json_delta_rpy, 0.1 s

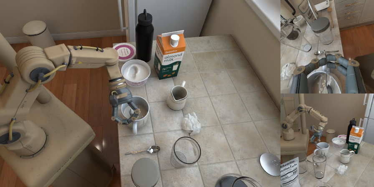R 317 252 130, 67 -42 -62, -67 -70 -24, 0, tips 0 -7 108, 10 4 109, -10 4 109. Camera 488 89 680, -33 44 -84, 79 61 1

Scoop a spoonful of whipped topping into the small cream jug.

{"arm": {"position": {"x": 8.0, "y": 9.5, "z": 0.2}}}
